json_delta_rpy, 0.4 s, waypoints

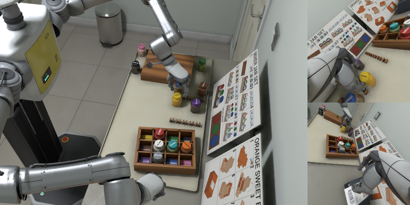R 614 -444 194, -1 0 -100, 57 82 -1, 32, tips 13 17 134, 16 84 135, 7 47 80, -11 44 72. L 655 113 92, 6 -3 -100, -89 45 -6, 34, tips 13 -16 134, 16 -86 136, 7 -47 80, -11 -43 71. Base. Camera 694 -827 1099, -11 64 -76, 99 16 0

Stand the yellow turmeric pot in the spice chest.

{"right": {"position": {"x": -0.1, "y": 0.3, "z": 0.3}, "grip": 0.30, "thumb": {"thumb_x": 0.2, "thumb_y": 0.1, "thumb_z": 0.0}, "index": {"index_x": 0.0, "index_y": 0.1, "index_z": 0.0}, "middle": {"middle_x": 0.0, "middle_y": 0.1, "middle_z": -0.5}, "ring": {"ring_x": 0.0, "ring_y": 0.2, "ring_z": 0.1}}, "left": {"position": {"x": -2.3, "y": -0.2, "z": -13.6}, "rotation": {"roll": 0.0, "pitch": 0.1, "yaw": 0.0}, "grip": 0.28, "thumb": {"thumb_x": 0.0, "thumb_y": -4.0, "thumb_z": 0.0}, "index": {"index_x": 0.0, "index_y": 5.0, "index_z": 0.0}, "middle": {"middle_x": 0.0, "middle_y": 0.0, "middle_z": 0.1}, "ring": {"ring_x": 0.0, "ring_y": -0.1, "ring_z": -0.2}}, "base": {"forward": 0.1, "left": 0.0, "turn_left": 0.0}}
